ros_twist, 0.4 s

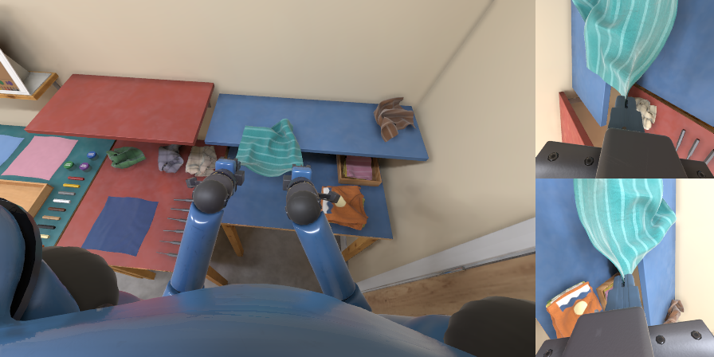R 486 -45 1168, 81 2 -59, 59 2 81, 2. L 486 151 1168, 80 -3 -60, -60 2 -80, 2. Base. Camera 97 7 1755, 51 6 -86, 11 -99 0

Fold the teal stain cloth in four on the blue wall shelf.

right_twist: {linear: {x: -0.067, y: -0.003, z: -0.009}, angular: {x: 0.01, y: 0.27, z: -0.02}}
right_gripper: {position: 0.001}
left_twist: {linear: {x: -0.067, y: -0.003, z: -0.008}, angular: {x: 0.01, y: 0.22, z: 0.00}}
left_gripper: {position: 0.000}
cmd_vel: {linear: {x: 0.000, y: 0.000}, angular: {z: 0.000}}
